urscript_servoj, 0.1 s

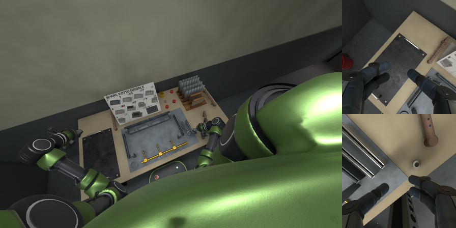R joints 51 -20 107 40 -96 79, 283 -356 116, 0 1 -100, -62 -78 -1, 35, tips 0 -27 145, 12 25 147, -12 26 146. L joints 33 1 126 36 -99 97, 481 414 356, 32 30 -90, 57 -82 -6, 30, tips 0 24 146, 12 -23 147, -12 -23 147. Torso joints 816. Base. Camera 92 -25 1003, 44 -19 -88, -39 -92 0
servoj([0.8864, -0.3445, 1.8708, 0.6908, -1.6811, 1.3796]) # right
rq_move(184) # right
set_thumb([0.000, -0.027, 0.145]) # right
set_index([0.012, 0.025, 0.147]) # right
set_middle([-0.012, 0.026, 0.146]) # right
servoj([0.5684, 0.0223, 2.2028, 0.6300, -1.7298, 1.6994]) # left
rq_move(194) # left
set_thumb([0.000, 0.024, 0.146]) # left
set_index([0.012, -0.023, 0.147]) # left
set_middle([-0.012, -0.023, 0.147]) # left
set_torso([0.816])
set_base([0.000, 0.000, 0.0000])

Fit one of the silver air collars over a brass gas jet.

servoj([1.0496, -0.2883, 1.7181, 0.6634, -1.6274, 1.2781]) # right
set_thumb([0.000, 0.024, 0.145]) # left
set_index([0.012, -0.023, 0.146]) # left
set_middle([-0.012, -0.023, 0.146]) # left
set_base([0.000, 0.000, 0.0001])
